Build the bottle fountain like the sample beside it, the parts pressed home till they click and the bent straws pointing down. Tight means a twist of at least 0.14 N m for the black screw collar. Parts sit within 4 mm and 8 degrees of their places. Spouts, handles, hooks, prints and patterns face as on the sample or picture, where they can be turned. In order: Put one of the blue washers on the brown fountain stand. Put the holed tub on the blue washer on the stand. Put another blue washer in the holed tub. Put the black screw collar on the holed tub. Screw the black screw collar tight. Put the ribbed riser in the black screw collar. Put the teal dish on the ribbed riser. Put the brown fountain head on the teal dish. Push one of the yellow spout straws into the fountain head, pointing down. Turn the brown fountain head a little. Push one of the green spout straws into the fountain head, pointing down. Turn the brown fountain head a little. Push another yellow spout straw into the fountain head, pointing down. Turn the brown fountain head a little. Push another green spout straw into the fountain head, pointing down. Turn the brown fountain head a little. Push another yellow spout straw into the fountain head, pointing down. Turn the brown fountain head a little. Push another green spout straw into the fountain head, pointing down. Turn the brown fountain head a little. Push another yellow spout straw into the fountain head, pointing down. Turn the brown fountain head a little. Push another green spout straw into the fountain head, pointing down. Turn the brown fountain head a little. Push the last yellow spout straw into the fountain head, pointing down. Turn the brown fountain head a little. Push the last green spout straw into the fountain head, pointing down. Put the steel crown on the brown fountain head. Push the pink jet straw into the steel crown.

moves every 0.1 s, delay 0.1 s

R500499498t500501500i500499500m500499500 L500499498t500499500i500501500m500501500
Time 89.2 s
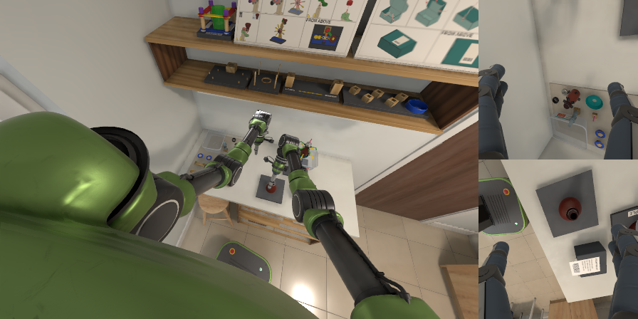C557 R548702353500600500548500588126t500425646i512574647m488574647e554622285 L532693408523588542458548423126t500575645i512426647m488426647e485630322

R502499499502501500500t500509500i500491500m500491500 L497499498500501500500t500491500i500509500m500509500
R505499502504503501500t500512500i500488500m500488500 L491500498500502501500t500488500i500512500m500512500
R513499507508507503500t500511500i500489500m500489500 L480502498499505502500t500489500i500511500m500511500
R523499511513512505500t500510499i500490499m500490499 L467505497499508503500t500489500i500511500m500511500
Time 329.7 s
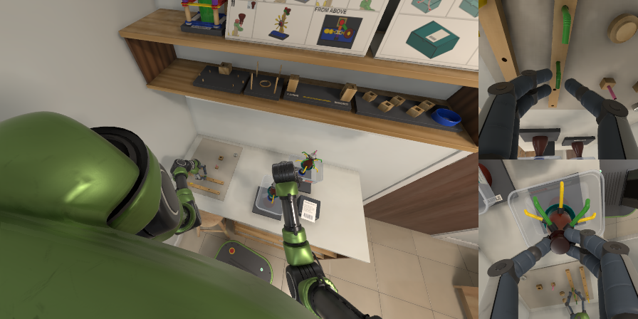C557 R546680332500600500455500411015t500484644i512516646m488516646e549653236 L439738374533594498527492596016t500517646i512484646m488484647e447653285

hold
hold
Lt500495500i500504500m500505500
Lm500506500
Lt500495500i500505500
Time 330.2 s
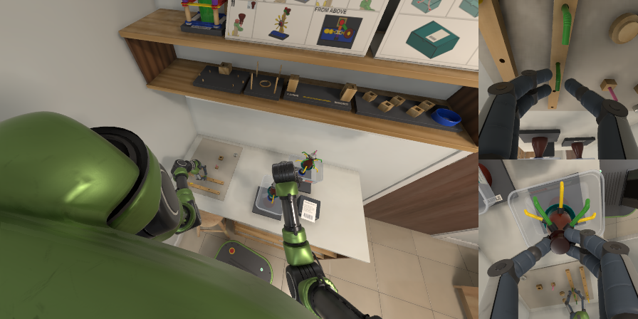C557 R546680332500600500455500411015t500484644i512516646m488516646e549653236 L439739374533594498527492596014t500516646i512484646m488485647e447653285

Lt500494500i500505500m500506500
Lt500495500i500505500m500506500
Ri500481492 Lt500494500i500505500m500506500
Lt500498499i500501500m500502499
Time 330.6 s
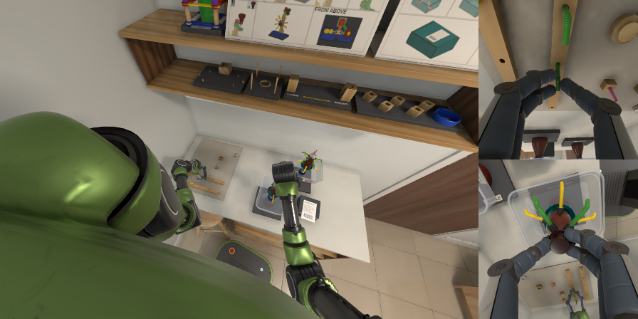C557 R546680332500600500455500411015t500484644i512516646m488516646e549653236 L439739374533594498527492596003t500510646i512490647m488491647e447653285

Lt500494497i500503498m500504497
Lt500491495i500506497m500507496
hold
L501499499t500491496i500507497m500508497
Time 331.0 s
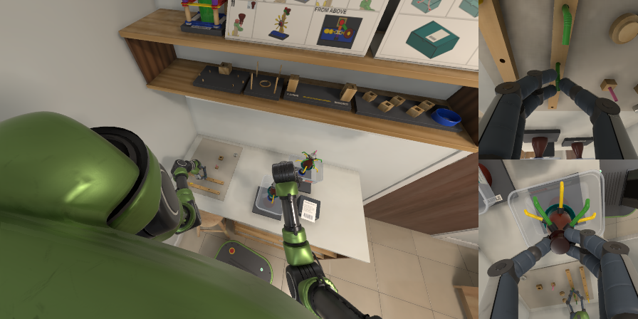C557 R546680332500600500455500411015t500484644i512516646m488516646e549653236 L439739374533594498527492596001t500509646i512490647m488492647e447653285

hold
hold
hold
Rt500514495i500485494m500486495 L500496499
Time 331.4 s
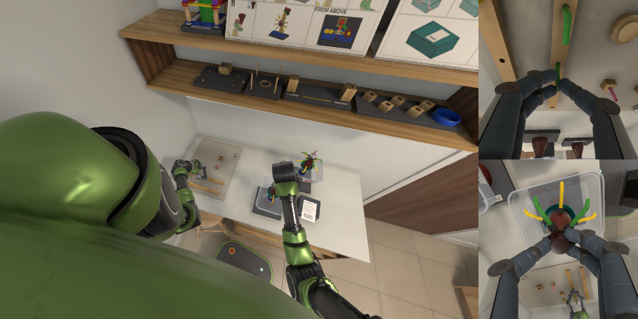C557 R546680332500600500455500411015t500484644i512516646m488516646e549653236 L439739374533594498527492596000t500508645i512490646m488492647e447653285

R501499499t500505498i500495498m500495498 L500493499
Rt500499500i500501500m500501500 L500488498
R501499498501501500500t500498500i500502500m500502500 L501485498
R501499498501507500500t500497500i500503500m500503500 L501484498
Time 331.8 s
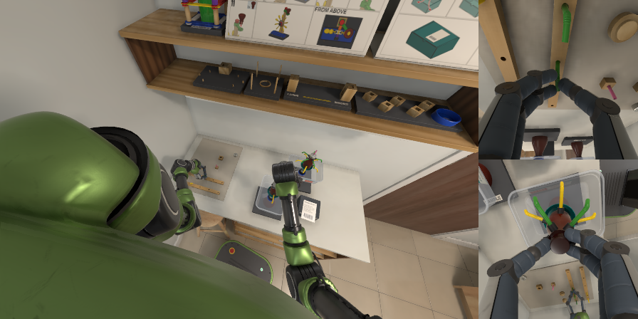C557 R546680332500600500455500411017t500483645i512517646m488517646e549653236 L439737374533594498527492596000t500508645i512490646m488492647e448653284

R501498498501515500500t500497500i500503500m500503500 L503482498501501501500
R501498498500520500500 L507477497503506503500
R500498499500523500500m500502500 L514471496505511505500
R500499499500523500500t500499500 L525468493507518507500
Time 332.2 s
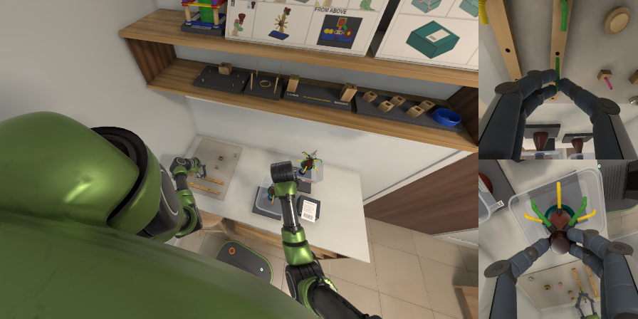C557 R546679332500600501444500417023t500480645i512520646m488520646e549652236 L440732373532595499529492595000t500508645i512490646m488492647e449654281

R500500498500524500500t500498500i500501500m500501500 L536468490509524509500
R501500498500524500500i500502500m500501500 L547471487511528511500
R501499498500524500500 L555475485513530512500
R501499498500523500500t500498500m500501500 L561479482514531512500
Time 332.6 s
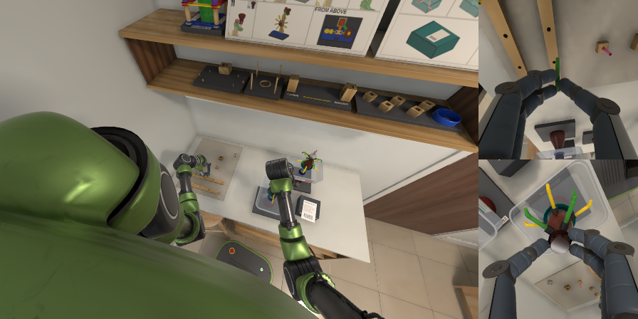C557 R546679332500600500424500435026t500478645i512521646m488521646e547651239 L449722371522597501551487585000t500508645i512490646m488492647e453655274

R500499498500522500500t500503500i500496500m500496500 L564481480514532511500
R500499499500516499500 L565483479515531511500
R500499499 L564484478516531510500
Rt500503500i500496500m500496500 L563484477518530509500
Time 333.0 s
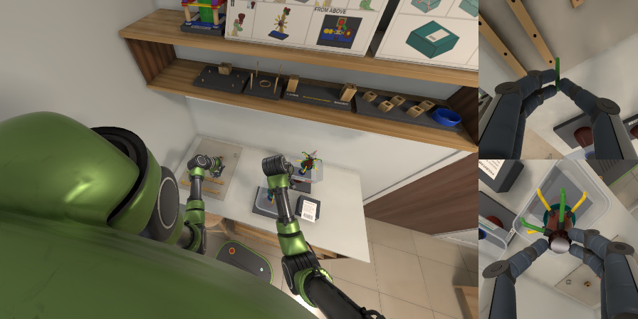C557 R546679332500600500411500455023t500479645i512520646m488519646e546650243 L469715366510599511579485559000t500508645i512490646m488492647e455655263

R501499498500501500500t500503500i500496500m500496500 L561484475519530507500
Rt500503501i500496500m500496500 L559483473520530506500
Rt500502499i500497499m500497499 L556483471521529504500
R500501499t500511495i500491496m500491496 L552483468522529503500
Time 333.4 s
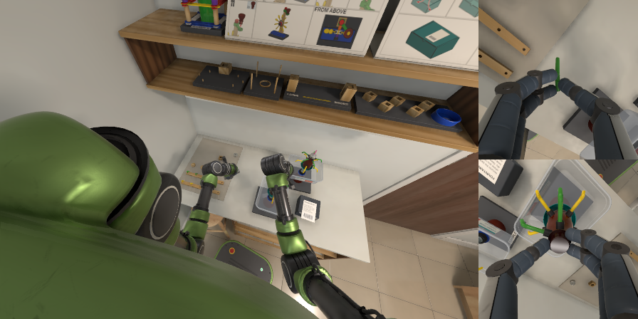C557 R546679332501600500409501458019t500482645i512517647m488517647e546650244 L489710359507596528595485526000t500508645i512490646m488492647e453654254

R500502499t500519490i500485493m500484493 L549482465523529501500
Rt500521490i500484493m500483493 L544481462523529500500
Ri500484494 L541480459523528499500
L536479456523528498500
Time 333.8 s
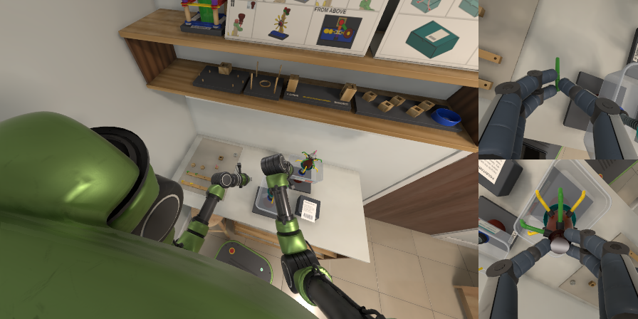C557 R546680332500600500409500458015t500484644i512516646m488516646e546650244 L506705349516586548599486490000t500508645i512490646m488492647e446652244

Rm500483493 L532478454522528497500
L527478453522529496500t500493497i500508497
L523477453523528495500
L519477454524528493500
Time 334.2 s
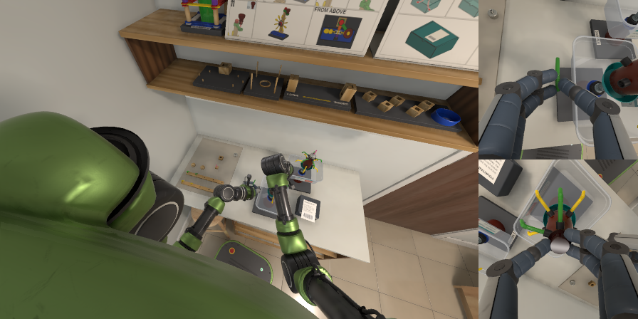C557 R546680332500600500409500458015t500484644i512516646m488516646e546650244 L517697335535572560590491457000t500508645i512490646m488492647e436648237

L516478457524527492500
L515481465523526492500
L515484474522524492500
L515489485519520493500
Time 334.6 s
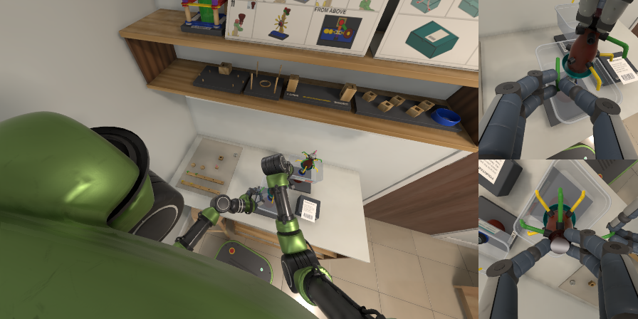C557 R546680332500600500409500458015t500484644i512516646m488516646e546650244 L524690322559552562572500431000t500509645i512491646m488492647e429644230

L514493494516515494500
L512496500510510496500
L509498502
L505499502502503499500
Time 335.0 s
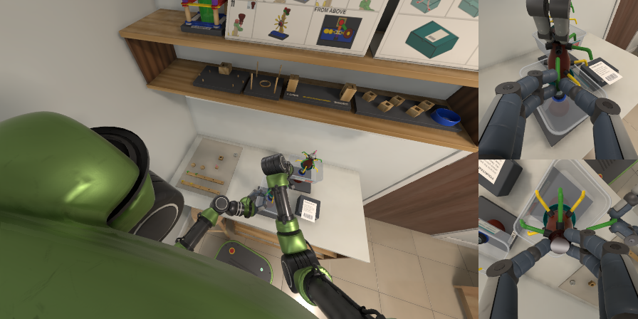C557 R546680332500600500409500458015t500484644i512516646m488516646e546650244 L528687318573536558559510420000t500509645i512491646m488492647e431644230

hold
L501500500
hold
hold
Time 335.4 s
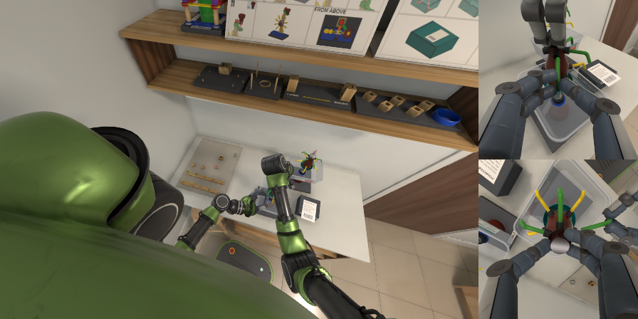C557 R546680332500600500409500458015t500484644i512516646m488516646e546650244 L530687319575535556557511418000t500509645i512491646m488492647e432645231

hold
L501499501501499503500
L502499503501499506500
L503498503
L504499503
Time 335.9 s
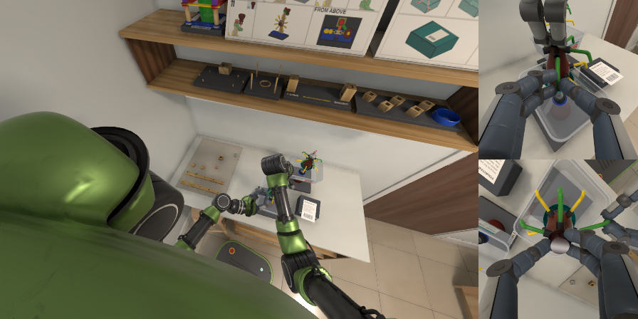C557 R546680332500600500409500458015t500484644i512516646m488516646e546650244 L530687320573537557557513419000t500509645i512491646m488492647e432645232

L504499503
L504500502
L503499501
hold
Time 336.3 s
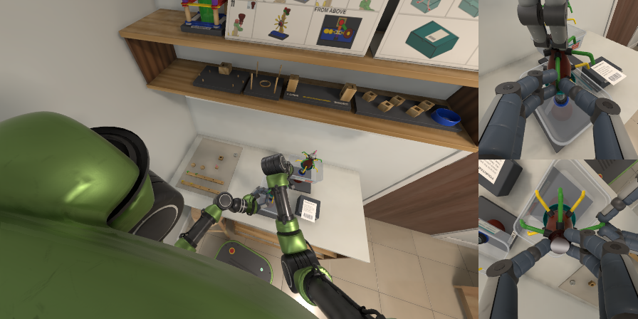C557 R546680332500600500409500458015t500484644i512516646m488516646e546650244 L531687321573538557557514419000t500509645i512491646m488492647e432646234

hold
L501500499501500500500
hold
hold
L500499499
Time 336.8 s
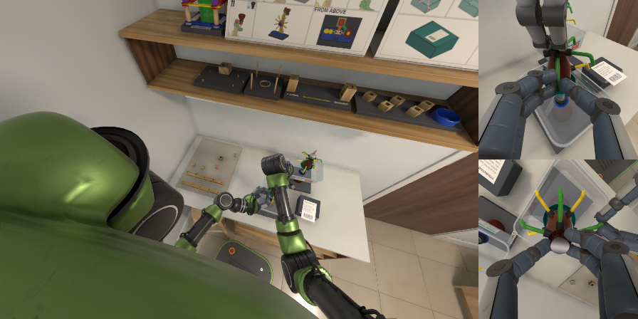C557 R546680332500600500409500458015t500484644i512516646m488516646e546650244 L532687321573538557557515419000t500509645i512491646m488492647e432646234

L501499500t500488495i500511496m500512495
L502499500t500485493i500513494m500514493
L504500502500500501500m500514493
L506500503t500484493i500513494
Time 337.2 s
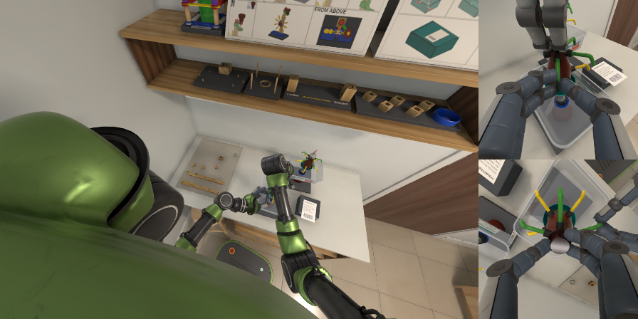C557 R546680332500600500409500458015t500484644i512516646m488516646e546650244 L532687321573538558557515419000t500509645i512491646m488493647e432646234

L507500504
L507500504501500501500
L506499504
hold
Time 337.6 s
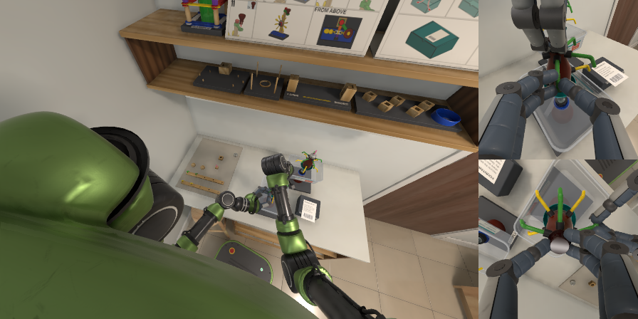C557 R546680332500600500409500458015t500483644i512515646m488516646e546650244 L533687322572538557556515419000t500509645i512492646m488493646e433647236

hold
hold
L502499500
L499500498t500488494i500509496m500510495
Lt500496499i500503499m500504499
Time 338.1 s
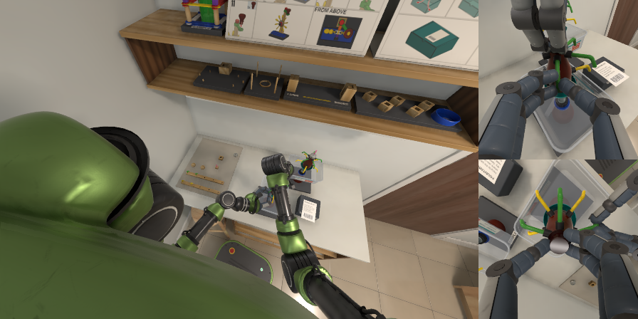C557 R546680332500600500409500458015t500483644i512515646m488515646e546650244 L533687322572538558556516419000t500509645i512492646m488493646e433647237

Lt500501500i500499500m500499500
Lt500502500i500498500m500498500
Lt500503500i500497500m500497500
Lt500504500i500496500m500496500
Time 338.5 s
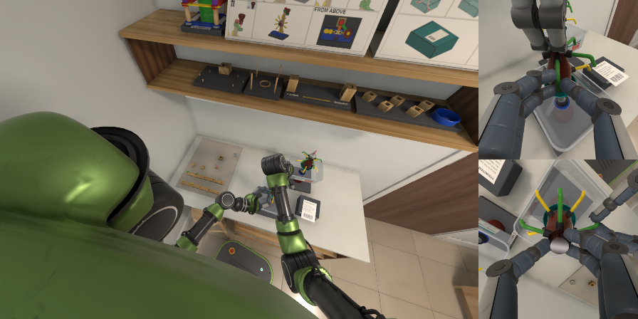C557 R546680332500600500409500458015t500483644i512515646m488515646e546650244 L533687322572538558556516419003t500511646i512489646m488491647e432647236

Lt500507500i500493500m500493500
Lt500505500
Li500498501m500496500
hold
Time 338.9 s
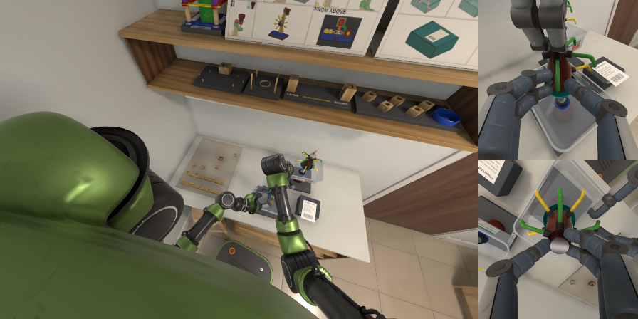C557 R546680332500600500409500458015t500483644i512515646m488515646e546650244 L533687322572538558556516419015t500517646i512483646m488485647e432647236

L500499498
L498498497i500501500
L495498495
L491497493497499502500
R501500499501499500500 L488497491494498504500
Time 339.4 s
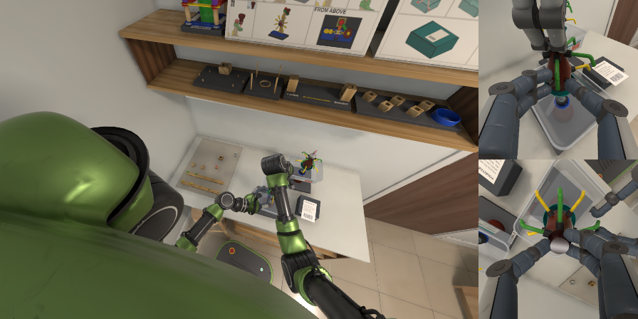C557 R546680332500600500409500458015t500483644i512515646m488515646e546650244 L532687321572538558556516419016t500517646i512484647m488484647e432647235

R501500499501493500500t500519492m500483493 L485498495488495507500
R501501499500486500500 L484500501483492510500
R500501500500480500500 L482505511477488513500
R500501499500477499500 L480511520474484515500
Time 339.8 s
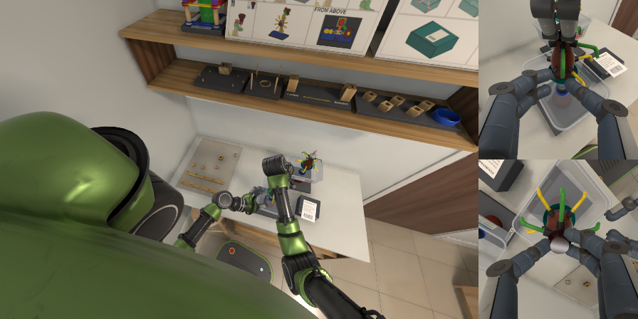C557 R546680332500600500413500450015t500484644i512516646m488515646e547650243 L527687320565552555560509421016t500517646i512484647m488484647e432646233

R501501500500476499500 L476516530473480515500
R501501500500475499500 L472519535473478514500
R501501500500475500500 L466520539474476513500
R500501499501475500500 L461521539475474511500
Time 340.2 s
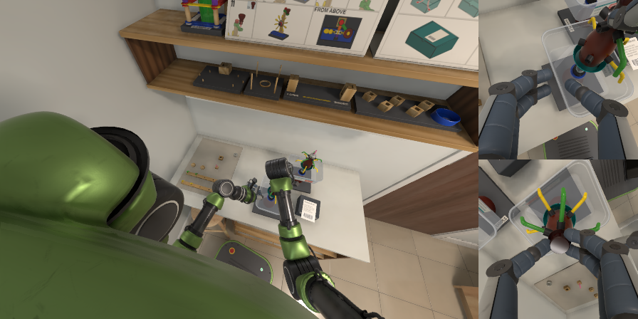C557 R546680332500600500430500429015t500484644i512516646m488515646e547651240 L519693330544576547575498434016t500517646i512484647m488484647e439649238

R500501499501476500500 L455521538476473509500
R500501499501477500500 L450521535476471507500
R501501499501483499500 L445520532477470505500
L441520529478470503500
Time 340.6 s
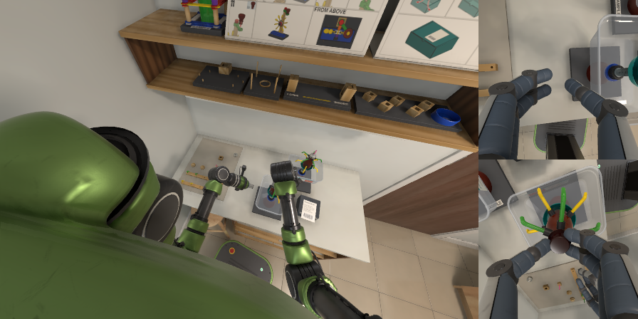C557 R545680332499600500450500413015t500484644i512516646m488515646e549652237 L504700342523591534592491461016t500517646i512484647m488484647e448653246

L438520525479469501500
L436520521481468499500
R500501499500499500500 L434520518482467497500
L433521515484467496500
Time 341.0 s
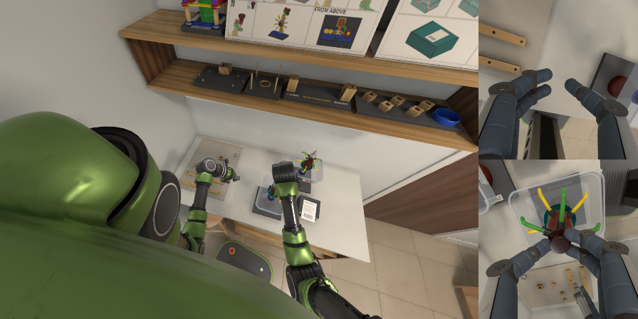C557 R546680332500600501455500411015t500484644i512516646m488515646e549653236 L483707350514597518599486498016t500517646i512484647m488484647e454654254

L432521513485466495500
L431521511487466495500
L431521510488465494500
R501501499 L431521510489465494500
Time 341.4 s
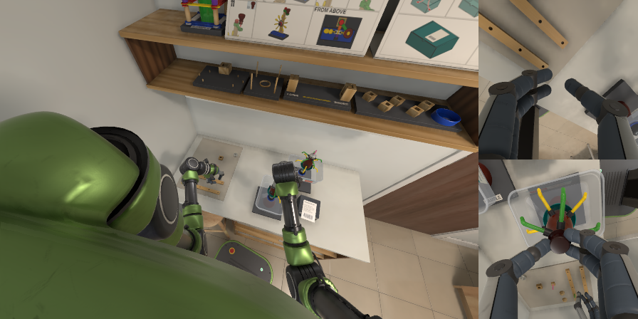C557 R545680332500600500455500411015t500484644i512516646m488515646e549653236 L461714355516599506591483537016t500517646i512484647m488484647e456655260

L431521509490465495500
L431521509491466495500
L432522508491465495500
L434522507491465494500
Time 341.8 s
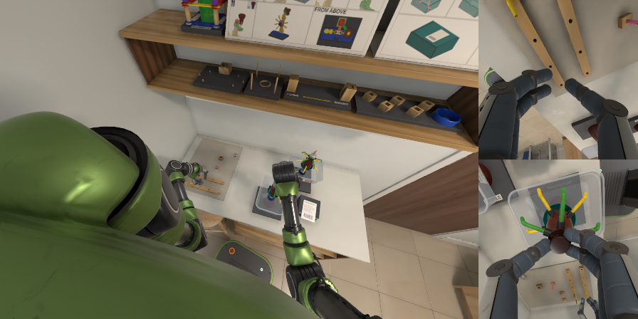C557 R546680332500600500455500411015t500484644i512516646m488515646e549653236 L439721358522598501569483571016t500517646i512484647m488484647e455655268

L441524506491466494500
L451525505491468494500
L466525504492473495500
L479523502494479496500
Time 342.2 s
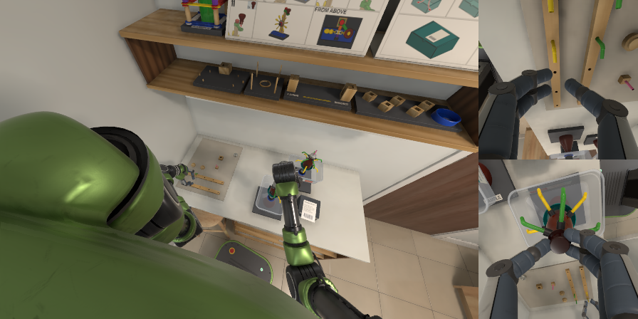C557 R546680332500600500455500411015t500484644i512516646m488515646e549653236 L421729360530596501536488593016t500517646i512484647m488484647e449655276

L491518501496487497500
L497513500
L500507499499497500500
L501503499
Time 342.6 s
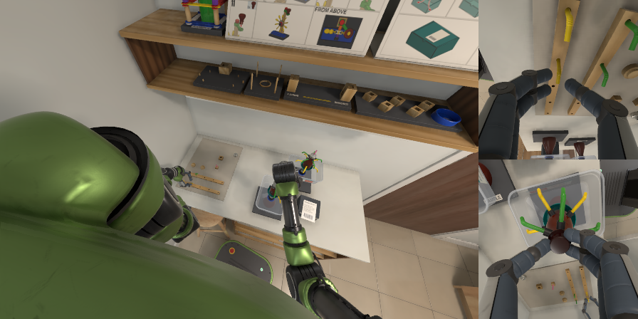C557 R546680332500600500455500411015t500484644i512516646m488515646e549653236 L417735361533594501522492597016t500517646i512484647m488484647e445654279

hold
hold
hold
L502503499500502500500
L504506499500503500500
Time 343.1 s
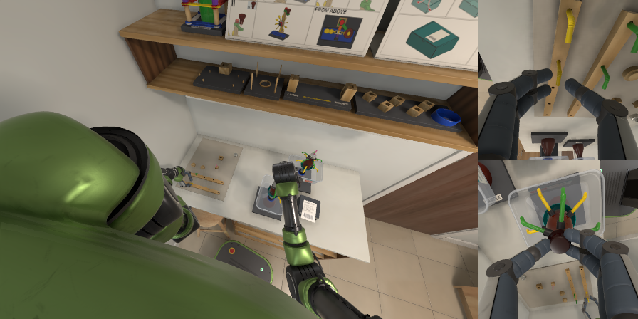C557 R546680332500600500455500411015t500484644i512516646m488515646e549653236 L417736361533595501521492597016t500517646i512484647m488484647e445654279

L505508500500503500500
L504506500
L502504499
hold
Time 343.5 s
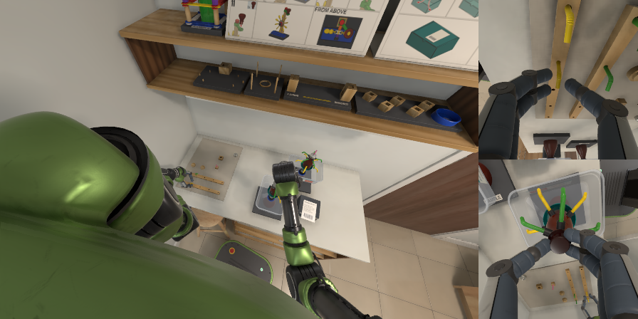C557 R546680332500600500455500411015t500484644i512516646m488515646e549653236 L418738361533595499524492597016t500517646i512484647m488484647e445654280

L500500499
Lt500495500i500505500m500505500
Ri500483493 Lt500494500i500506500
Lm500506500
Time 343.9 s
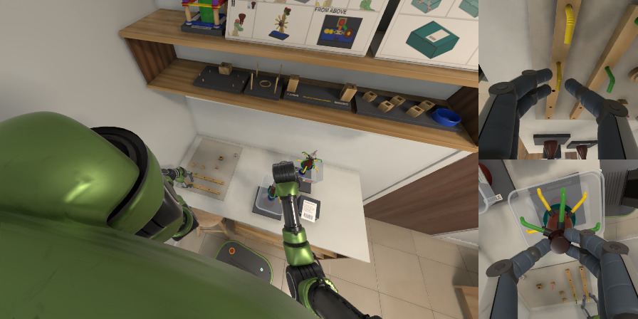C557 R546680332500600500455500411015t500484644i512516646m488515646e549653236 L418739361533595499524492597015t500516646i512485647m488485647e445654281

Lt500494500i500506500m500506500
Lt500494500i500506500m500506500
Lt500497500i500506500m500506500
Lt500497498i500503498m500503498
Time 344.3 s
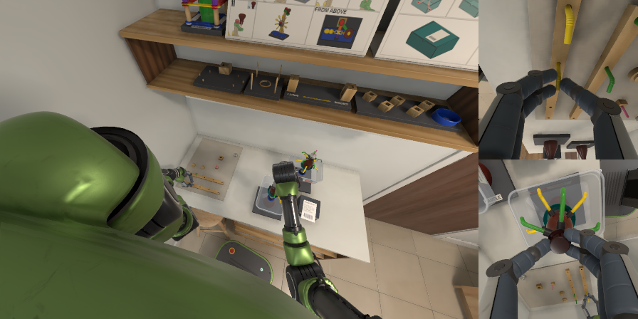C557 R546680332500600500455500411015t500484644i512515646m488515646e549653236 L418739361533595500524492597002t500510646i512491647m488491647e445654281

Lt500493496i500504497m500505497
Lt500490494i500506496m500506496
Lt500490496
Li500507497m500507497
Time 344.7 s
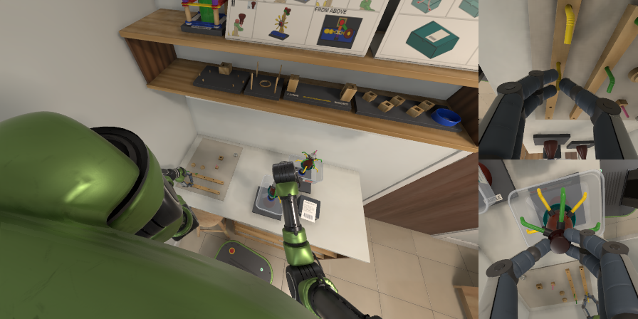C557 R546680332500600500455500411015t500484644i512515646m488515646e549653236 L418739361533595499524492597001t500509645i512492647m488491647e445654281

Lt500492497
hold
hold
R501499499500500500500
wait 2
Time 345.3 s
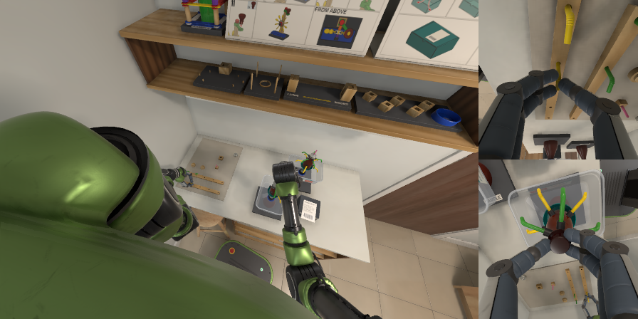C557 R546680332500600500455500411015t500484644i512515646m488515646e549653236 L418739361533595500524492597000t500509645i512492647m488491647e445654281

hold
hold
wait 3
Rt500513495i500488495m500488495 L501496499
R501500499t500504499i500496499m500496499 L501493499
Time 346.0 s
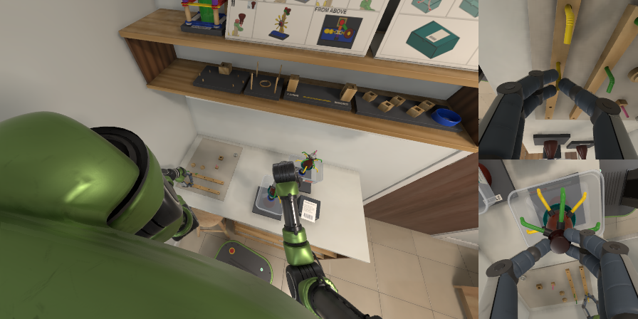C557 R546679332500600500455500411015t500484644i512516646m488515646e549653236 L418739361533595500524492597000t500509645i512492647m488491647e444654280

Rt500499500i500501500m500501500 L501488499
R501500498501501499500t500498500i500502500m500502500 L501485499
R501500498501507499500t500497500i500503500m500503500 L502483498500501500500
R501499498500514500500 L503482498501502500500
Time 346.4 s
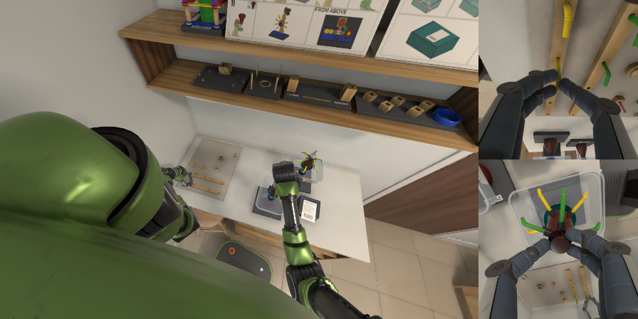C557 R546679332500600500454500411019t500481644i512518646m488517646e549653236 L418735361533595500524492597000t500509645i512492647m488491647e445654279

R501499499500520500500t500498500m500502500 L510476497503507502500
R500499499500523500500t500500499m500502500 L518469497505512504500
R500499498500524500500t500501500m500501500 L532465495507520506500
R501499498500524500500t500501500 L545465493509525507500
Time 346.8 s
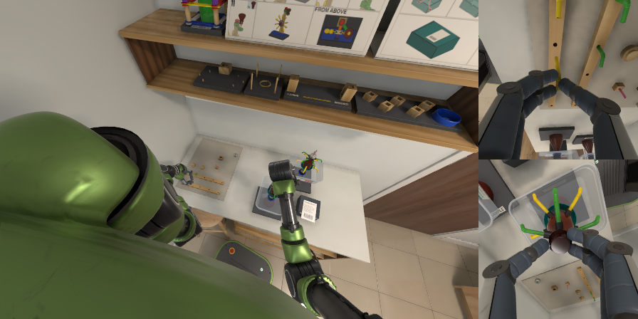C557 R546679332500600500436500423023t500480644i512520646m488520646e548652237 L422727360530595500532490594000t500509645i512492647m488491647e448654276

R501499498500524500500t500499501i500502500m500502500 L557469491511529507500
R501499498500524500500t500497501 L565474491511531507500
R500500498500524500500i500502500 L570479491511532507500
R500500498500522500500t500502501i500496500m500497500 L572482490511532506500
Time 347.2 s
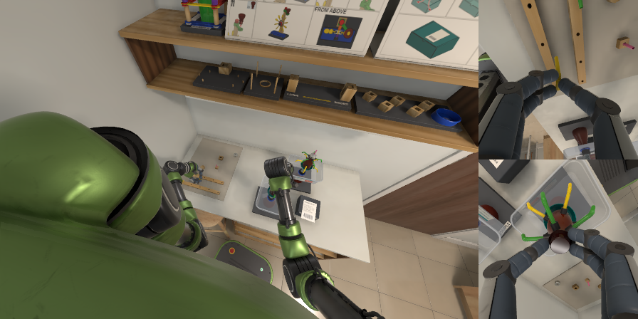C557 R546679332500600500418500443025t500479645i512521646m488521646e547651241 L440718358521598503561484577000t500509645i512492647m488491647e455655267

R500499499500516499500 L573484490512532506500
Rm500496500 L573485490513532506500
Rt500505500i500496500m500496500 L573486490514532506500
Rt500505500i500501500m500496500 L573486489515532506500
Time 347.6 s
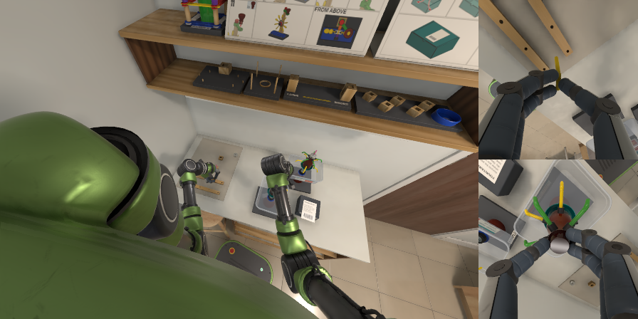C557 R546679332501600500409501457020t500481646i512518646m488518646e546650244 L463713355515598509586482548000t500509645i512492647m488491647e457655258

Rt500501500i500501500m500496500 L573486487516532505500
Rt500505498i500496499m500497499 L572486485518532504500
R500501499t500512494i500488496m500491496 L570485482519532503500
R500502499t500514494m500490496 L568485478521531501500
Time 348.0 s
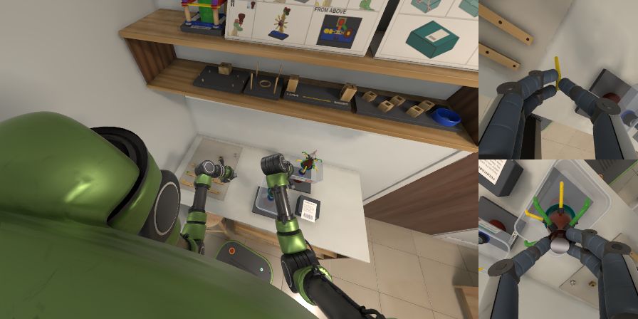C557 R546679332501600500409501458018t500483646i512518646m488517647e546650244 L486708352514597522598483511000t500509645i512492647m488491647e454654252

Rt500514494i500489496m500489496 L564485472522531500500
Rt500515494i500488496m500488496 L559485466522530498500
Rt500517492i500487495m500486495 L552486460523530495500
Rt500519491i500485494m500485494 L544487454523530493500
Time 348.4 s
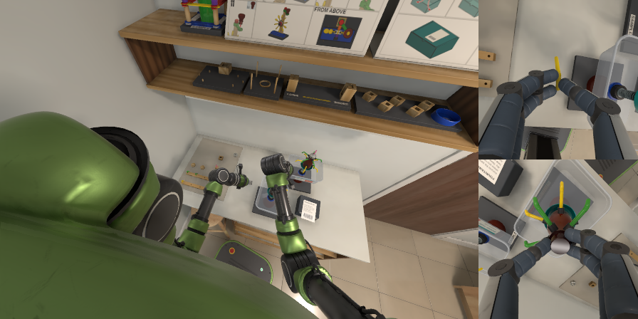C557 R546680332501600500409500458015t500484645i512516646m488516646e546650244 L507703344524589538595486474000t500509645i512492647m488491647e448653247

Rt500521490i500483493m500483493 L535489450523529490500
L528492448523529488500
L520495450523527486500
Rt500520491 L515497454523526484500
